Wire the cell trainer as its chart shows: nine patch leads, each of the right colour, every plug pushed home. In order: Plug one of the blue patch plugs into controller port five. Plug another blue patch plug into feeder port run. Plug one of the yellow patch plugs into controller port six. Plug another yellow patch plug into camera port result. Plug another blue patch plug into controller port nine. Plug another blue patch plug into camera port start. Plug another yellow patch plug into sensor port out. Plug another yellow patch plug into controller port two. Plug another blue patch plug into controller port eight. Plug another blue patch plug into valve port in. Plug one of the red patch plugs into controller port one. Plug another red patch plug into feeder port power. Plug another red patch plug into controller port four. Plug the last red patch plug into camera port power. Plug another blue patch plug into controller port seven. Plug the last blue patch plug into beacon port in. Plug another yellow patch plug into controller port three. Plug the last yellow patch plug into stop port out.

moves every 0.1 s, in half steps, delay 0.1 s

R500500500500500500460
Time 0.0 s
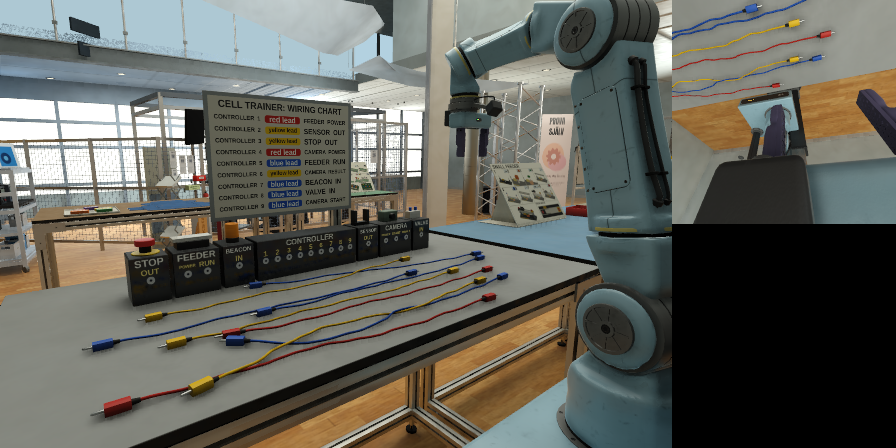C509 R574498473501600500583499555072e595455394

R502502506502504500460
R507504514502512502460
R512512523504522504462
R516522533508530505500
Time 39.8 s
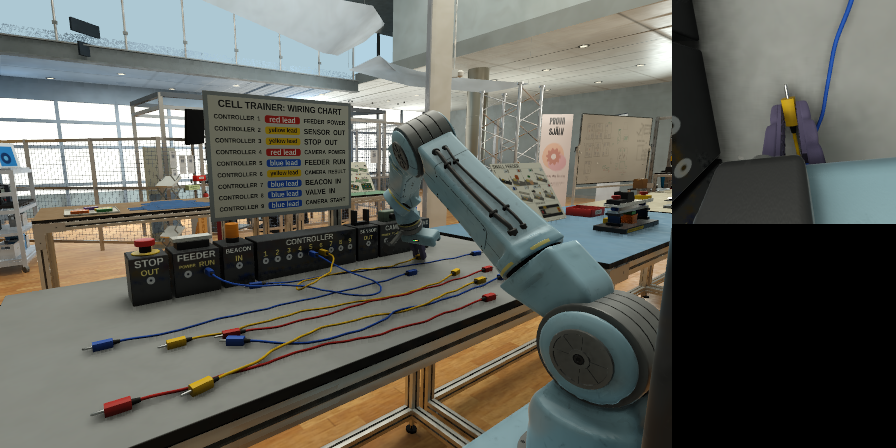C509 R561569519530589533574500432013e541491427

R498472500500462500500
R498470504500462500500
R500470504500462500500
R504474506500462500500
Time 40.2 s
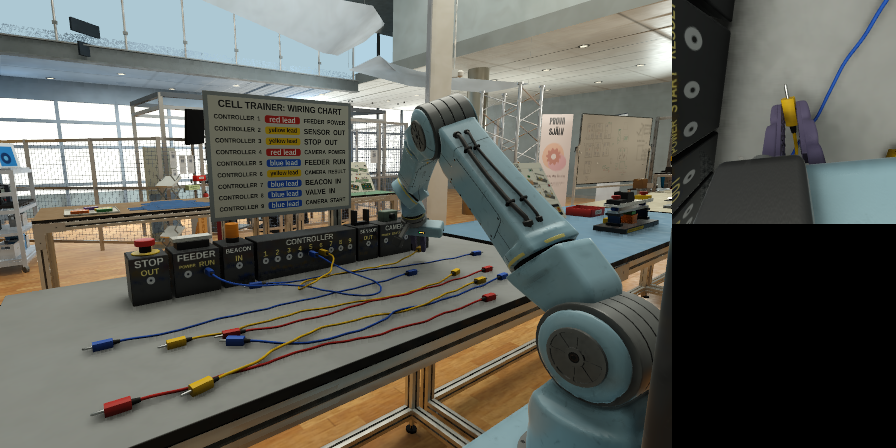C509 R561563520520589540590500456013e549484425

R507474508500462500500
R509476511500462500500
R509478513500462500500
R511482517502462500500
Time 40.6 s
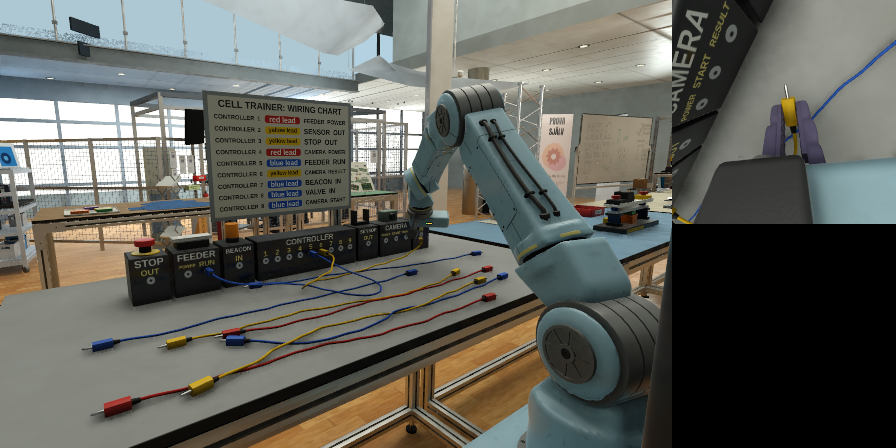C509 R562558521508589544599499484013e560480424

R511486519502462500500
R508492523500462500500
R504498526500462500500
R500506526500462500500
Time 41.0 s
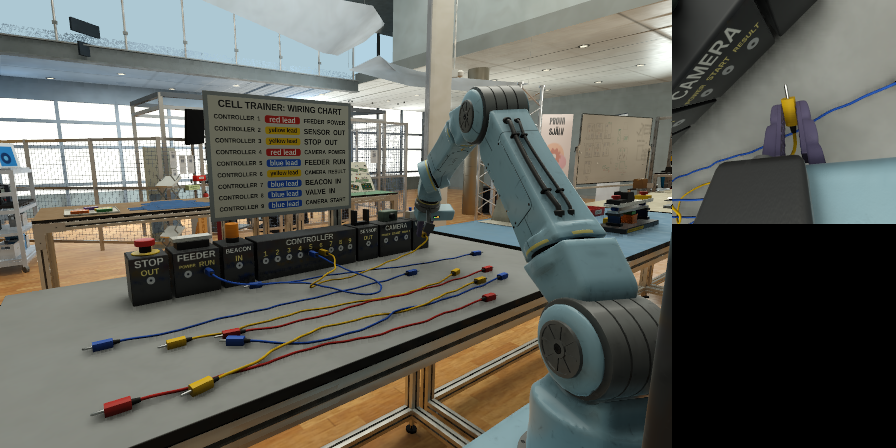C509 R564555525497589545600499509013e571480427

R496512522500462500500
R491514519500462502500
R491512513500464502500
R493510509500470500500
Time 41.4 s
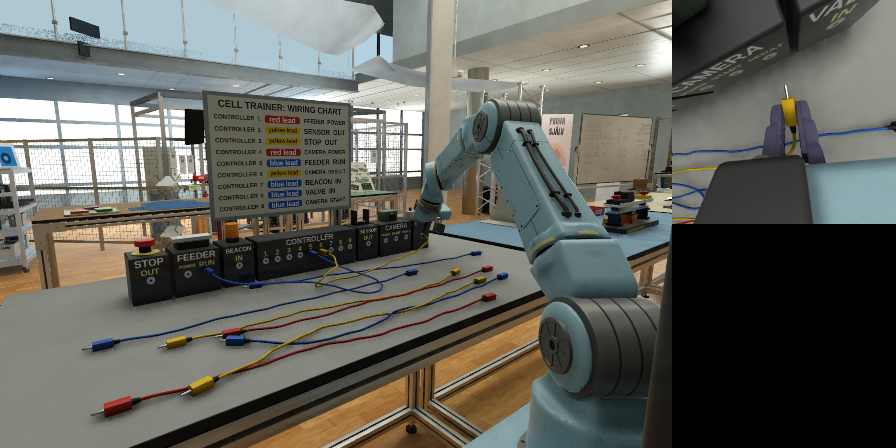C509 R563557531482589541591499541013e580486432

R494506506502480500500
R495504508502490500500
R493500511500496500500
R490500507
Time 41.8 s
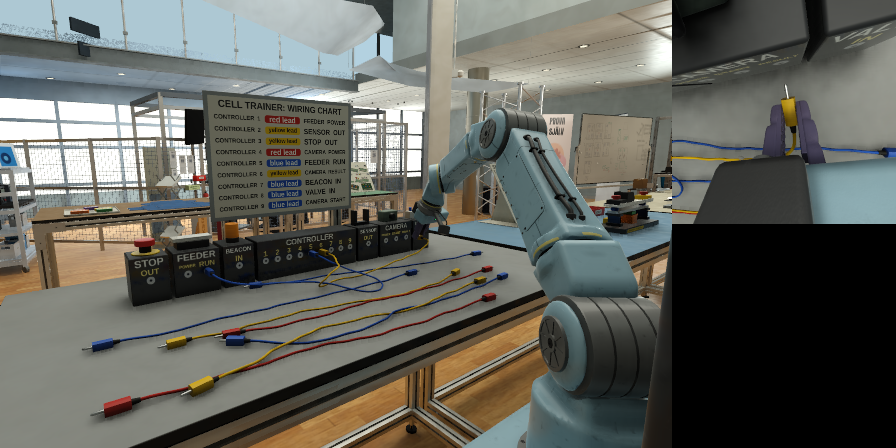C509 R562559533476589538583499555013e583489435

R496500502
hold
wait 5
R500502500
R500504502
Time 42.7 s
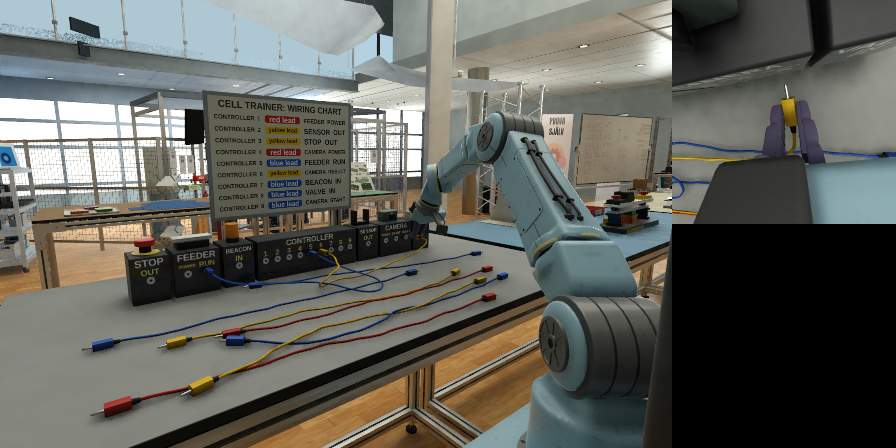C509 R561559534476589538583499556013e583490436

R498506504498500498500
R498508504
R498508504
R498504504
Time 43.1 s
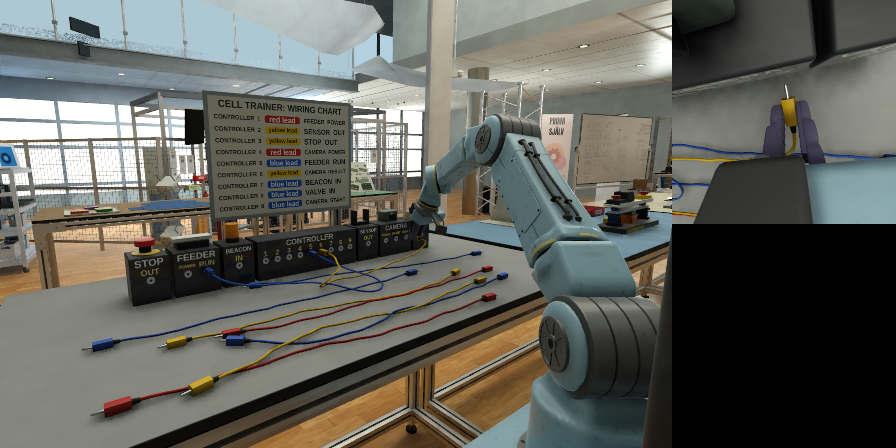C509 R560560534476590537583499556013e582492437

R496502506498502500500
R497502508
R497502508
R495500508
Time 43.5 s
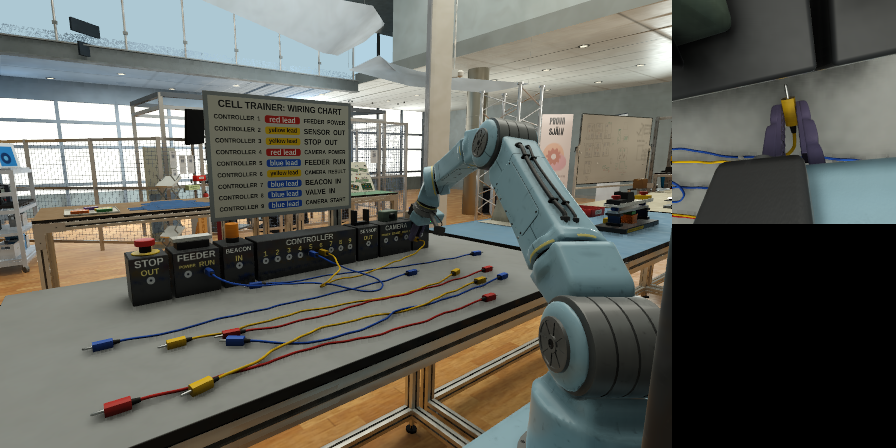C509 R560561536477590536583499555013e581493439

R493498509
R493500509
R493500509
R495502510
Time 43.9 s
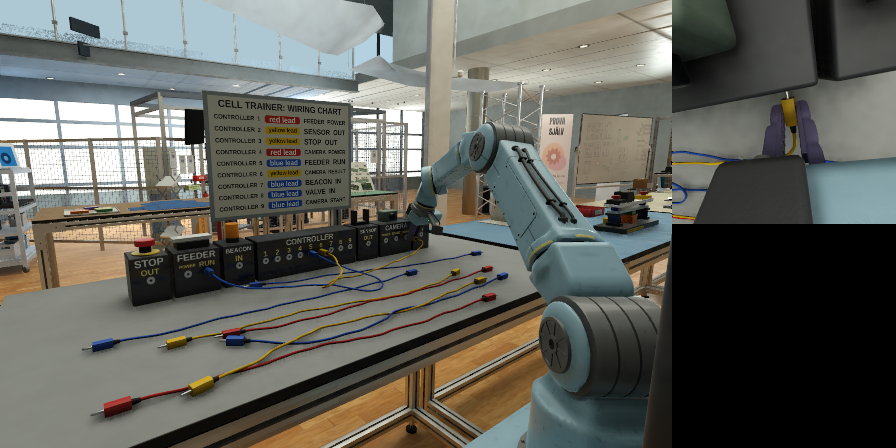C509 R559561537477590536583500555013e580495440

R495502510
R495502510
R493502513
R491502513
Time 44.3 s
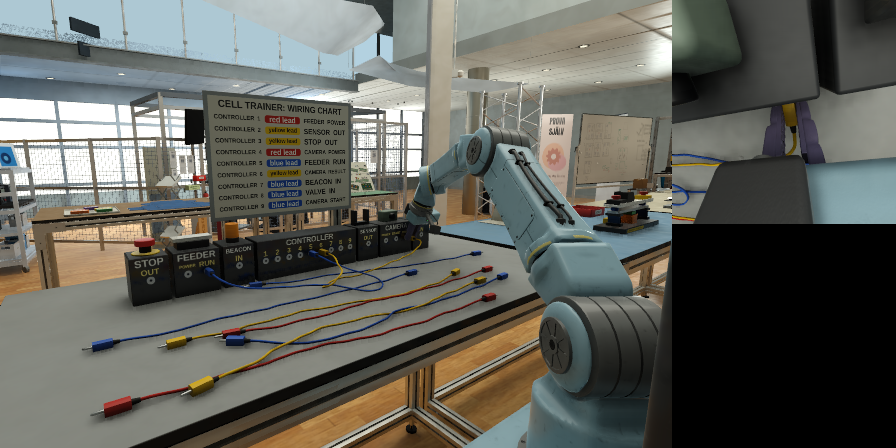C509 R558561538477590536583500555013e579497441

R491502515
R493502513
R500502502500500500500
R500502502502500500500
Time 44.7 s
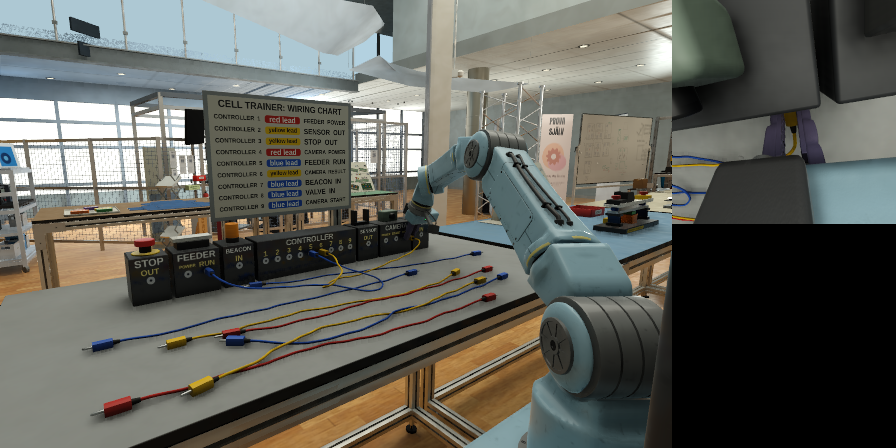C509 R557561539477591535583500555013e578499442

hold
R498502502
hold
hold
R500500500
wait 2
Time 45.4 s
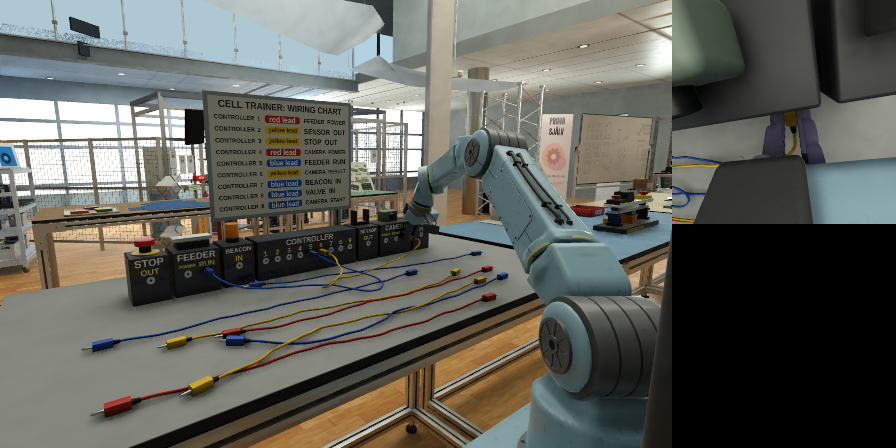C509 R557561539477590536583499555013e579498442

hold
hold
R500500500500500500515
R500500500500500500508
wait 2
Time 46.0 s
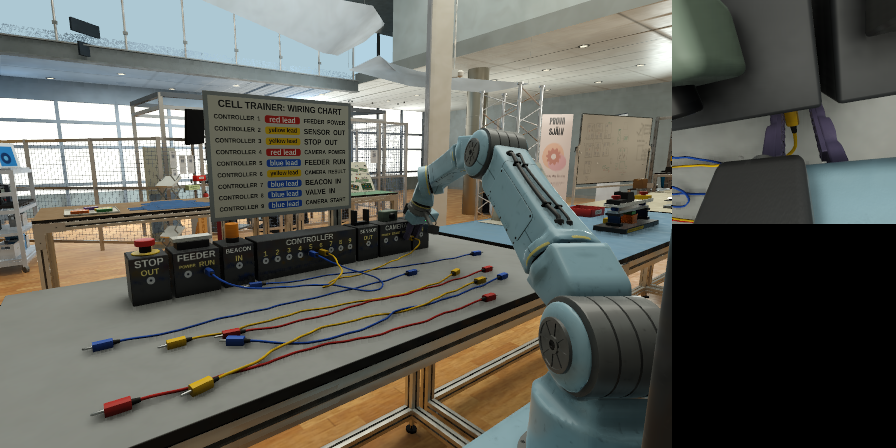C509 R557561539477590536583499555023e579498442

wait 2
R500498500
R500494498
R500484494
R501472492
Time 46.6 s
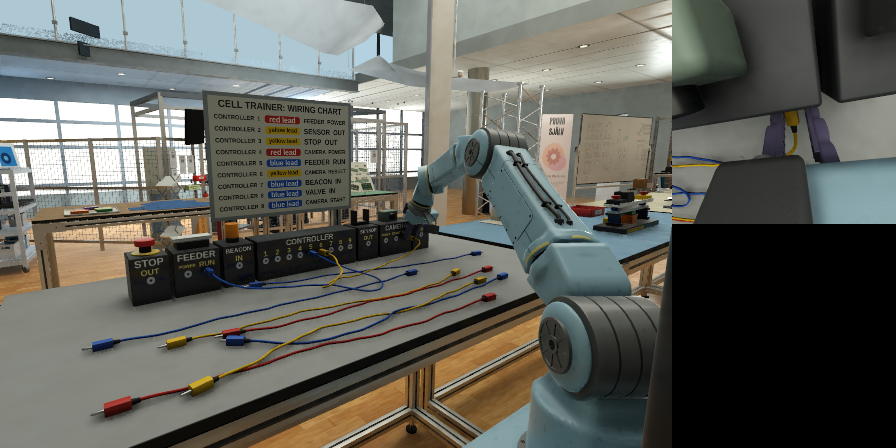C509 R557560539477590536583499555021e579497441

R497466482500502498506
R489466465496508496500
R476472452490518495500
R464480446485526493500
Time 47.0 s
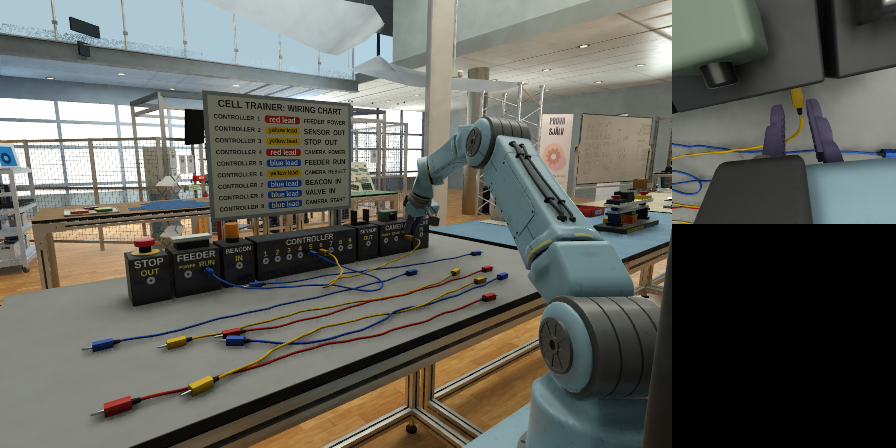C509 R556553535479591536585499553027e577491437

R454488443481530491500
R450490444479530491500
R446494446479532493500
R444496448479532493500
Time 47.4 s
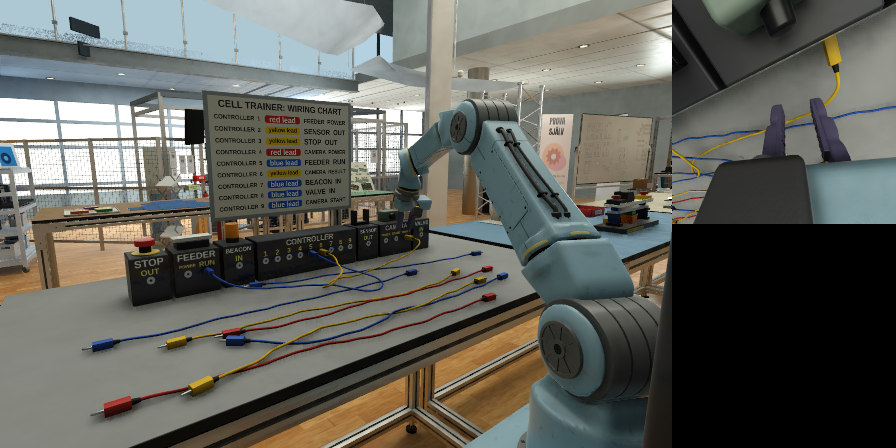C509 R547550523491596527594500533027e566484430

R442498446480532495500
R442498450480530495500
R440498450478530498500
R438500452478530500500
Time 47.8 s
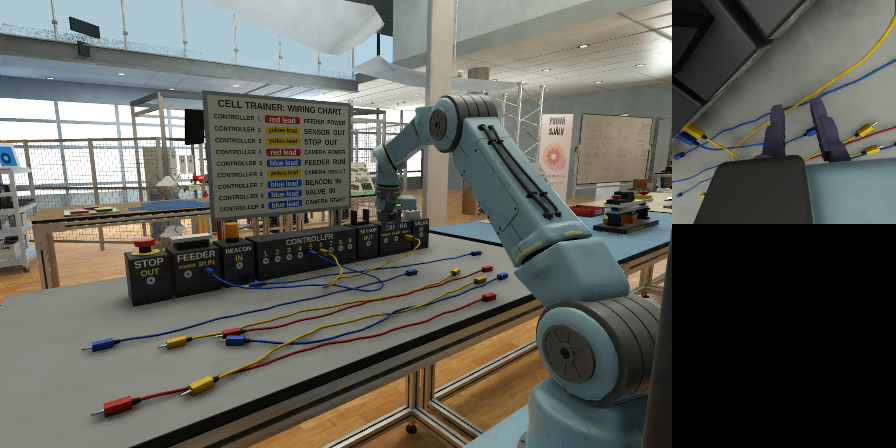C509 R535549511499599514600499510027e555483426

R438502452478532502500
R436500451478530502500
R434500453480530501500
R435502455480532503500
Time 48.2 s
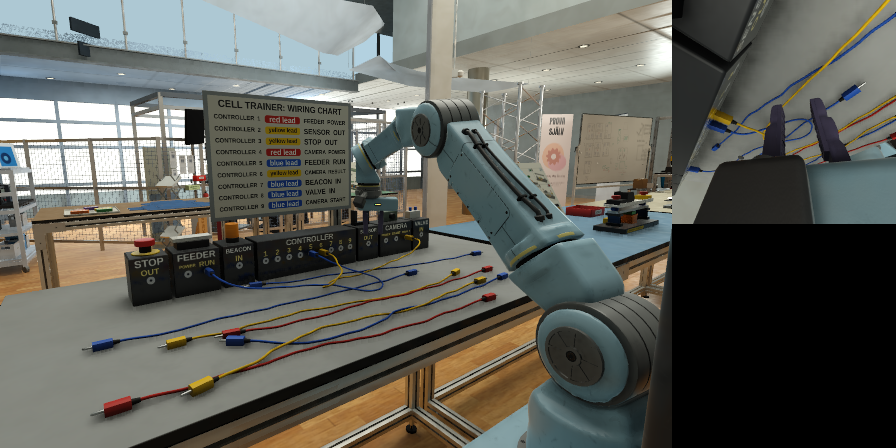C509 R521549501500600498599500486027e547485425

R435502457478532506500
R435502457478530508500
R435502459481530509500
R433504459483530509500
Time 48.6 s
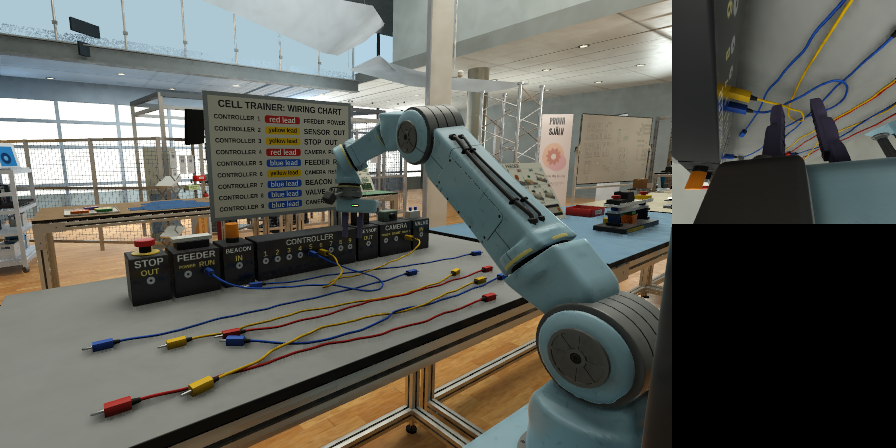C509 R506549491494599484593499463027e541488424

R431506459483530509500
R431506459483530511500
R433504463483530513500
R431504465483532513500
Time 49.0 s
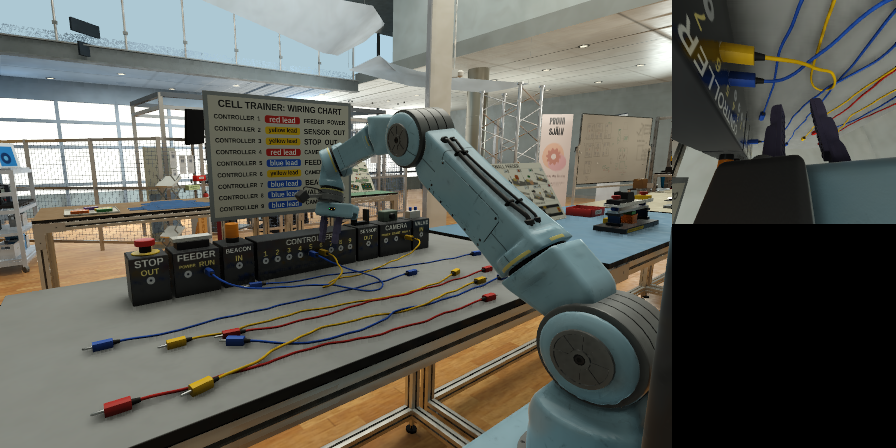C509 R491550482482595474581499442027e536489423

R429508465485532513500
R427512465487530515500
R430512469487530517500
R430516471487532517500
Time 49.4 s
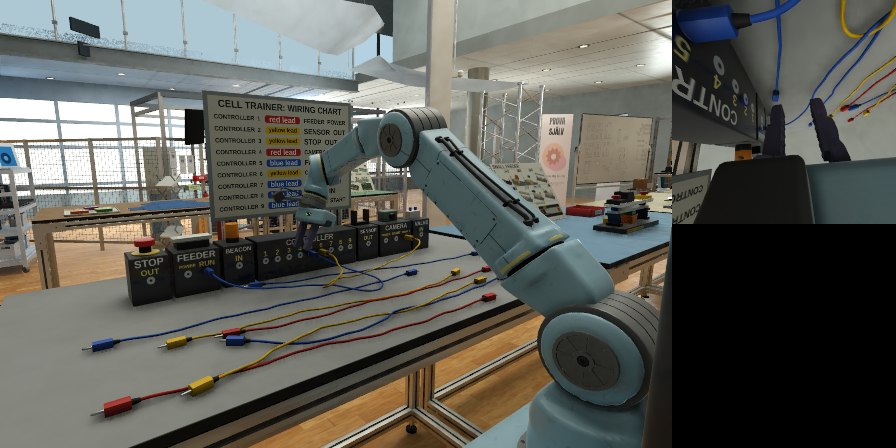C509 R476552474466589470565499424027e532489420

R434520477489532517500
R445522484491530519500
R463524493493528517500
R478522498495522512500
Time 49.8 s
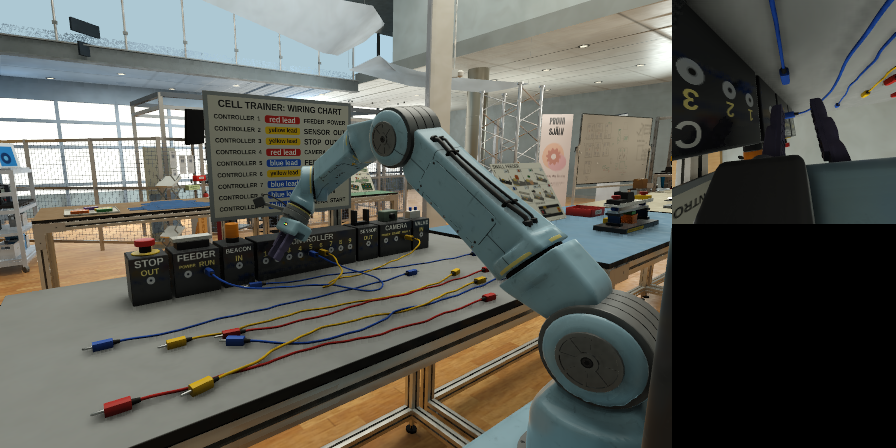C509 R461556469448581473545499411027e529489417

R490518499499512508500
R498518500500506504500
R500512498500502502500
hold
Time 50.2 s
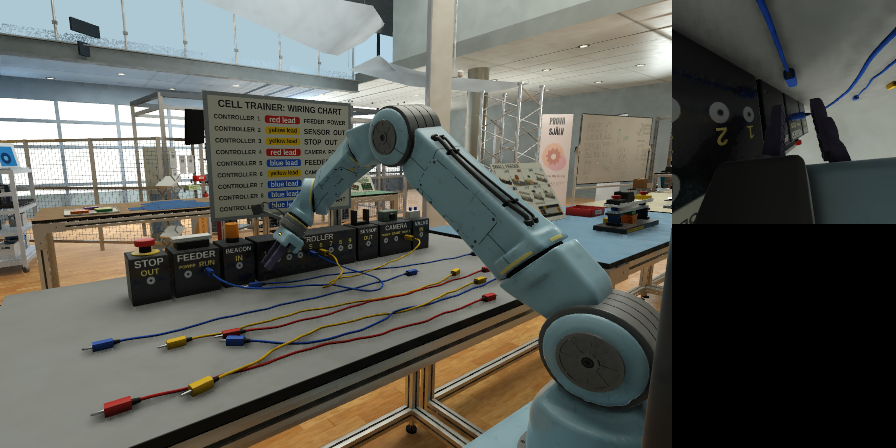C509 R458561469440577478535500406027e529489417

hold
hold
R486500499500510500500
R474504496500520500500
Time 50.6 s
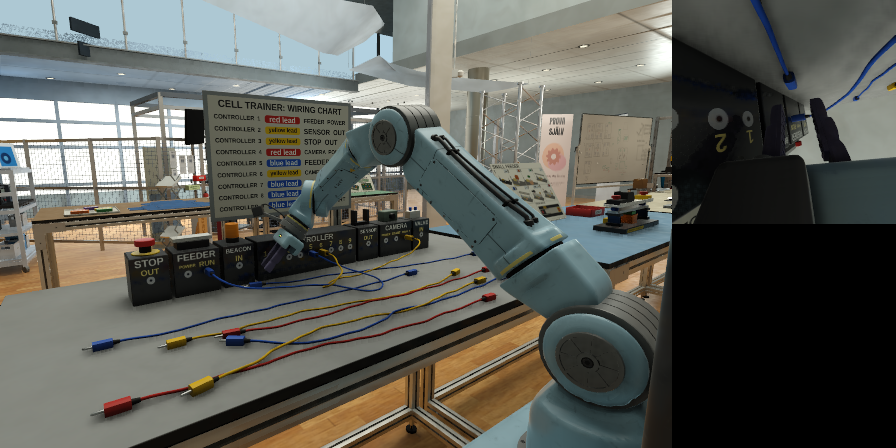C509 R458561469440577478534500406027e529489417

R475522492500514500500
R486540495
R494542500
R498528498500500500473
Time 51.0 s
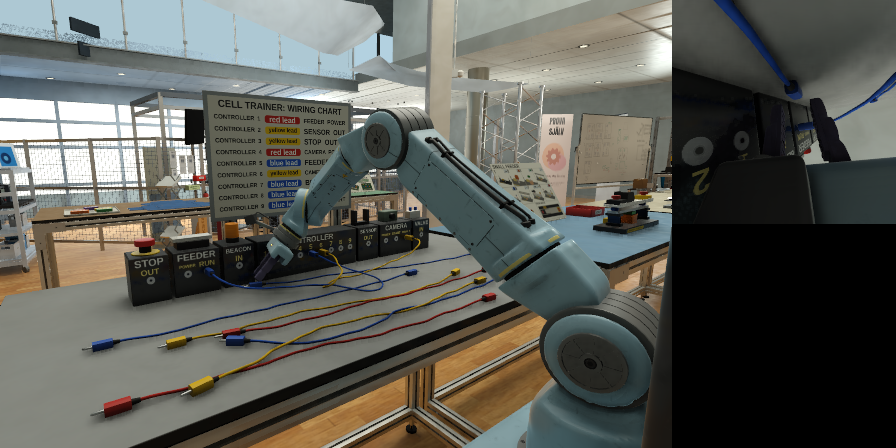C509 R453567467438577483526500403027e526490415

R502514498
R502504498
hold
R500500498
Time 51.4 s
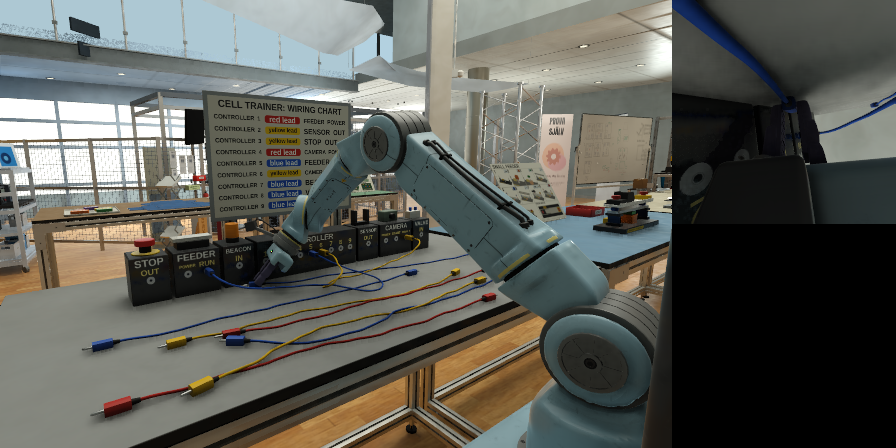C509 R454570467438577483526500403013e525491416

hold
hold
R504488502500508500500
R510472505500516500500
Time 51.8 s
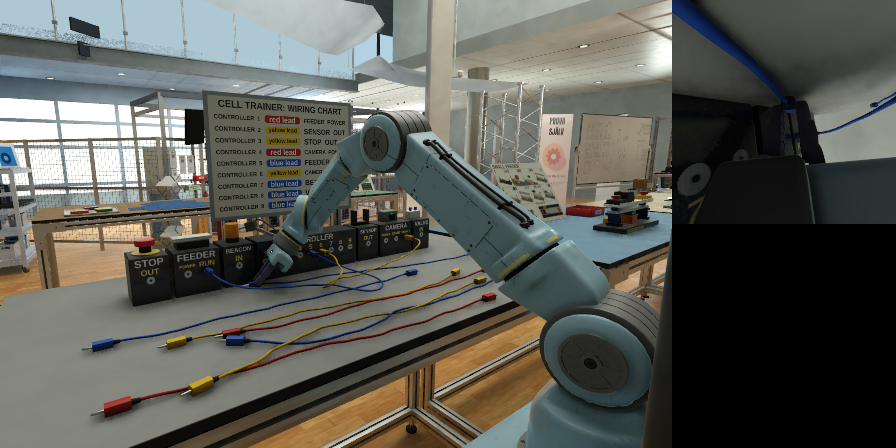C509 R454570467438577484525500403013e525491416

R521456511500526500500
R533448518500532500500
R552440522500534500500
R568440527500536500500
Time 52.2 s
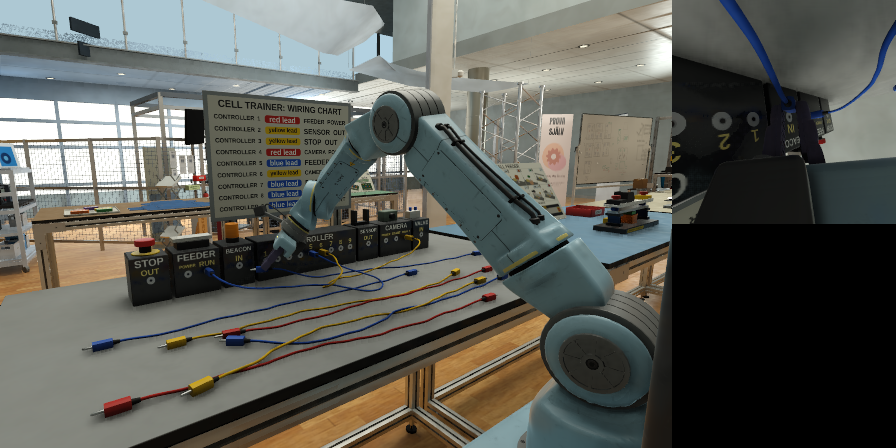C509 R459560470436577497505500400013e528484410

R579444532500536500500
R583452534500536498500
R587464538500536498500
R589472538502536500500
